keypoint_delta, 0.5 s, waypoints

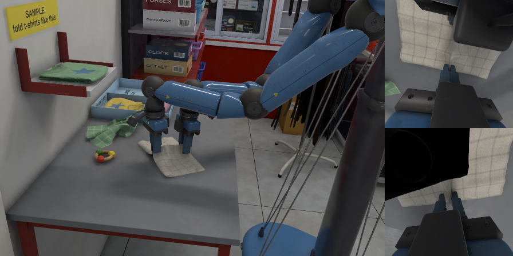R 11 604 1082, -6 100 -3, -52 0 86, 20. L -86 580 1027, 6 100 4, 52 0 -85, 4. Base. Camera 1443, 3 43 90, 100 -7 0

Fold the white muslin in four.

R501500500492501512507501488 L500500500502500496498500504 B500500500
